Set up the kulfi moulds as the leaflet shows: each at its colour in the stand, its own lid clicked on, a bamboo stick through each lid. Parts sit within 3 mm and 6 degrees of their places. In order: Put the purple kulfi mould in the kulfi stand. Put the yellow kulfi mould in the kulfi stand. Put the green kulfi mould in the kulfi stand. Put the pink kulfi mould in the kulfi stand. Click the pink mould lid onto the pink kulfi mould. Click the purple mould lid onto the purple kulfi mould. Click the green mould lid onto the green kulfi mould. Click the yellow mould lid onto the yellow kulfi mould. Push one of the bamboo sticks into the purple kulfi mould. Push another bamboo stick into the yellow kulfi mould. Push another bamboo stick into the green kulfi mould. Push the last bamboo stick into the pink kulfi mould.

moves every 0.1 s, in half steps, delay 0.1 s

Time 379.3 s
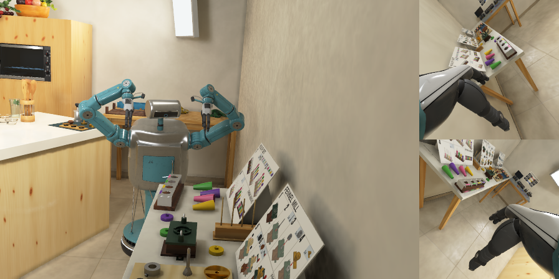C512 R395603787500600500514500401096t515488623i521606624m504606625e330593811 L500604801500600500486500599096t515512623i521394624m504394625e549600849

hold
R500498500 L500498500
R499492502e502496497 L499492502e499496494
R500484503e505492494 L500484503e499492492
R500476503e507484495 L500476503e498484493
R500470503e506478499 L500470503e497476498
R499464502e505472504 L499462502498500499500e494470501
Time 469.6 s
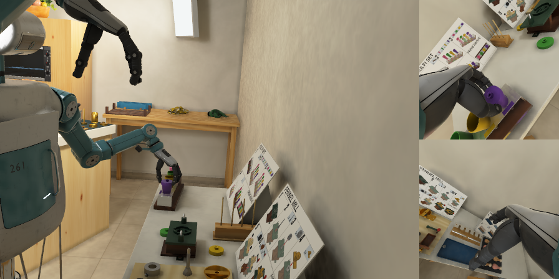C512 R454513432500600500597500475096t515488623i521606624m504606625e400513394 L464637649500600501404500526044t515483624i521424625m504424625e390601612

hold
L497514500500500503500t503473494m500509498
L497506500
L497506500
hold
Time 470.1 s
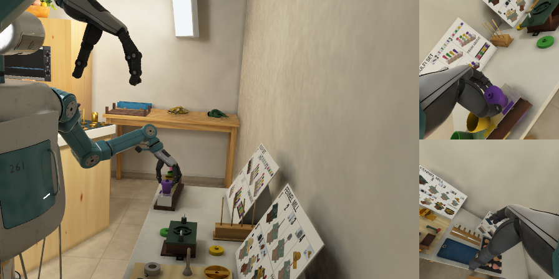C512 R454513432500600500597500475096t515488623i521606624m504606625e400513393 L464637649500600501404499526044t515483624i521424625m504425625e390601612

hold
L500500500500500500500
hold
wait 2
L500500500
hold
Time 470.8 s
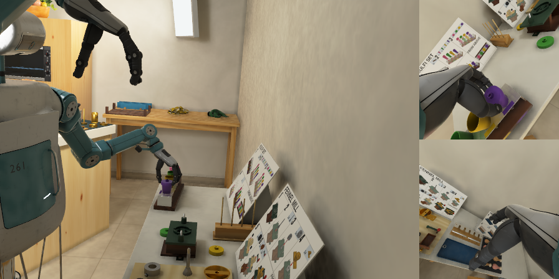C512 R454513432500600500597500475096t515488623i521606624m504606625e400513394 L464637649500600501404499526044t516483624i521424625m504425625e390601612

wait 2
Lt502474494i499517497
Lt501487498i500508499m500504499
Lt500501500i501500500m500500501
Li500499500m500499500
Lt500501500i500498500m500498500
Lt500501500i499498500m500498500
Lt500503500i500497500m500497500
Lt500506500i500494500m500494500
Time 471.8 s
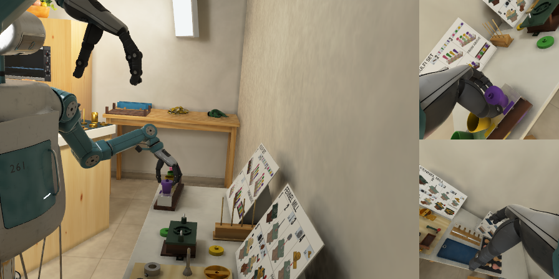C512 R454513432500600500597500475096t515488623i521606624m504606625e400513394 L465637649500600501404499526049t516486624i521421625m503422625e390601612

Lt499504500i500496500
hold
Lm501499500
L500494500
L498484499
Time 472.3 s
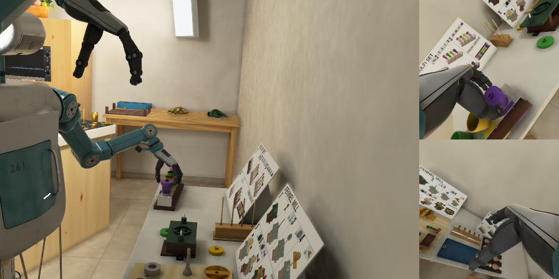C512 R455513432500600500597500475096t515488623i521606624m504606625e400513394 L464637649500600501404499526059t515490624i521417625m504417625e390601612

L500464490499494502500t500499500
L503444477499484502500
L505442458500474500500
L507456442500468500500
L509476426498464499500
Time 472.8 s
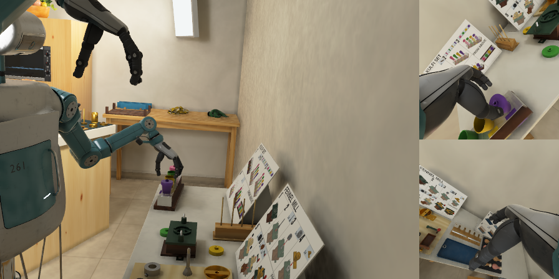C512 R455513432500600500597500475096t515488623i521606624m504606625e400513394 L465627644499600501401499516058t515490624i521417625m504417625e388602612

L512488416498462499500
L513500409498462499500
L514508401498462499500
L514518394498462499500e506542434
L515522393498464499500e510540429
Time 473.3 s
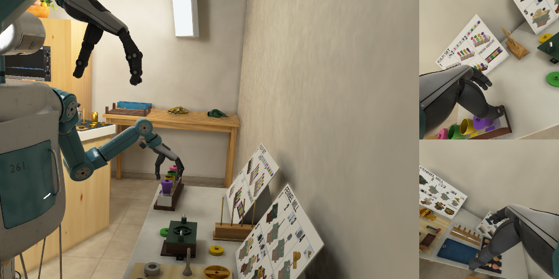C512 R454513432500600500597500475096t515488623i521606624m504606625e400513394 L468624622499600501402499482058t515490624i521417625m504417625e386612600

L514532397498468499500
L512544403500472500500
L511560412500478500500
L512572420500484500500e481516450
L509574436500488500500e476506476
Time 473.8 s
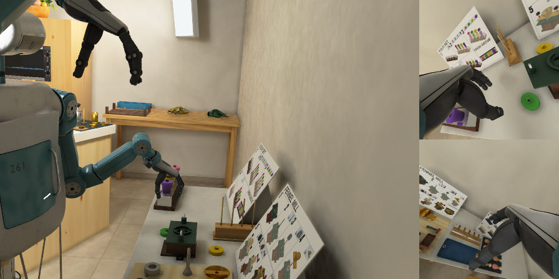C512 R454513432500600500597500475096t515488623i521606624m504606625e400513394 L471636594500600500411500454058t515490624i521417625m504417625e385622578

L506568454e477500500
L503552470498498499500e484498508
L500536480e490500503
L501520488e495500496
L499508494
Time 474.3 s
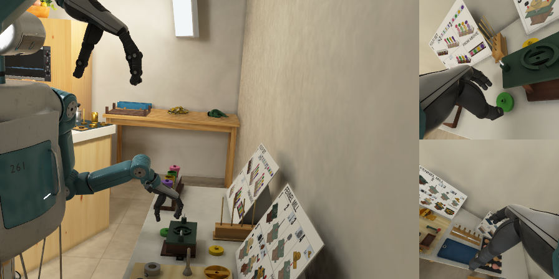C512 R455513432500600500597500475096t515488623i521606624m504606625e400513394 L473650584500600500413500450058t515490624i521417625m504417625e381622578

hold
hold
hold
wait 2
L502510501500498500500
L502522504
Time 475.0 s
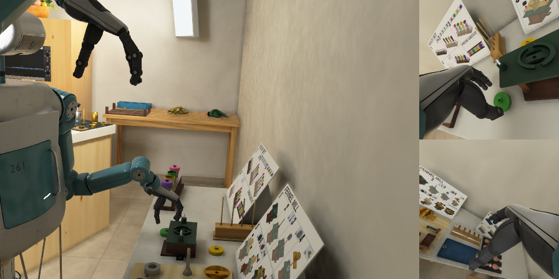C512 R454513432500600500597500475096t515488623i521606624m504606625e400513394 L473651583500600500413500450058t515490624i521417625m504417625e381622578

L500530503
L500532500e494496511
L500534500e495496513
L502534501e495498506
L500528500500500500500e496498505
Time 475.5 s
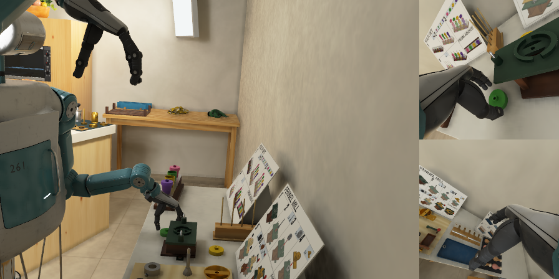C512 R454513432500600500597500475096t515488623i521606624m504606625e400513394 L473659584500600500414500449058t515490624i521417625m504417625e380621579

L498520499e498496509
Le498498509
L500504500
hold
hold
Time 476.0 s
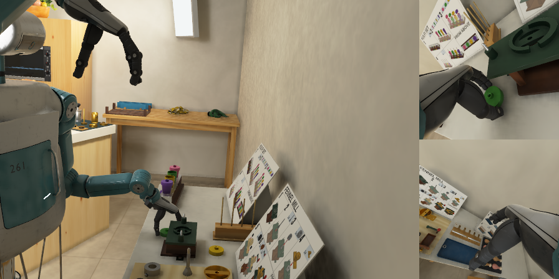C512 R455513432500600500597500475096t515488623i521606624m504606625e400513394 L473662584500600500414500449058t515490624i521417625m504417625e379621580

Lt500497500i500503500m500503500
Lt500495500i500505500m500505500
Li500505500
Lt500496500i500505500m500505500
Lt500496500i500505500m500505500
Lt500501500i500505500m500505500
Lt500496500i500502500m500501500
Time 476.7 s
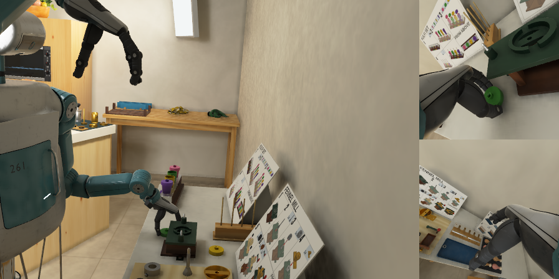C512 R454513432500600500597500475096t515488623i521606624m504606625e400513394 L473662584500600500414500449047t515486625i521423625m504423625e379621580

Lt501485498i500508499m500503499
Lt502474495i499513497m500505498
Lt502472494i499516497m500508498
L500498500t502472494i499518496m500510498
L500488500
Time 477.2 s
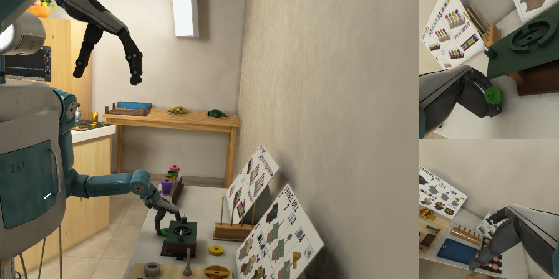C512 R455513432500600500597500475096t515488623i521606624m504606625e400513394 L473662584500600500414500449044t515483624i521424625m504424625e379621580

L502472504
L509450515
L516430528
L526422545
L532424560
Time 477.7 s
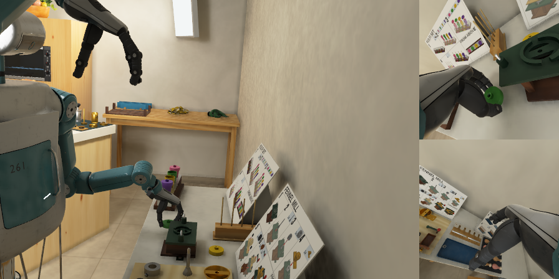C512 R454513432500600500597500475096t515488623i521606624m504606625e400513394 L475650588500600500414500450044t515483625i521424625m504424625e385619585

L533426569
L529430576
L523440584
L516450594
L508462600
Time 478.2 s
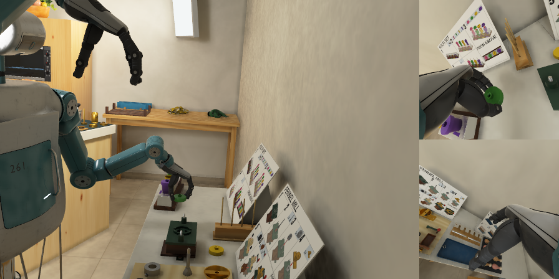C512 R455513432500600500597500475096t515488623i521606624m504606625e400513394 L482634605500600500414500450044t515483625i521424625m504424625e394614595

L500474604
L496482606
L493484606503500500500
L493484606
L493486606
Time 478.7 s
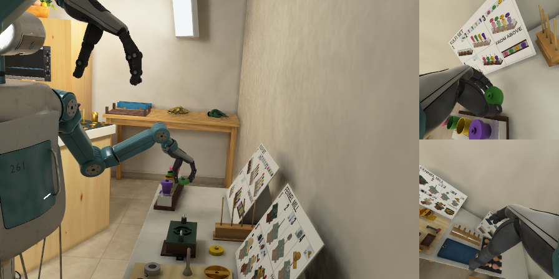C512 R455513432500600500597500475096t515488623i521606624m504606625e400513394 L482627635499600500414499450044t515483625i521424625m504424625e397605608

L490488607
L486490606
L480496604
L473504603
L461512599
